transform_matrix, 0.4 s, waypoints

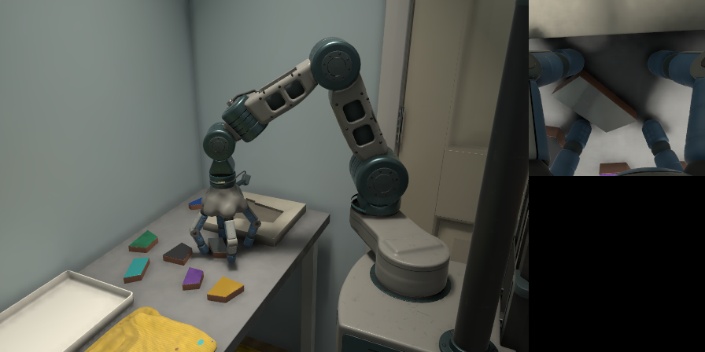R 480 22 19, 0 0 -100, -67 74 0, 87, tips 0 -53 157, 51 0 157, 0 52 157, -53 0 158. Camera -19 801 579, 42 -82 -38, -89 -45 -2
matrix: -0.742 -0.670 -0.002 0.480 -0.670 0.742 -0.001 0.022 0.002 0.001 -1.000 0.019; gripper: 0.087; thumb: 0.000 -0.053 0.157; index: 0.051 0.000 0.157; middle: 0.000 0.052 0.157; ring: -0.053 0.000 0.158

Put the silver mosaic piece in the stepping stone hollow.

matrix: -0.742 -0.670 -0.001 0.485 -0.670 0.742 -0.001 0.024 0.002 0.000 -1.000 0.049; gripper: 0.081; thumb: 0.000 -0.048 0.157; index: 0.047 0.000 0.157; middle: 0.000 0.047 0.157; ring: -0.048 0.000 0.158
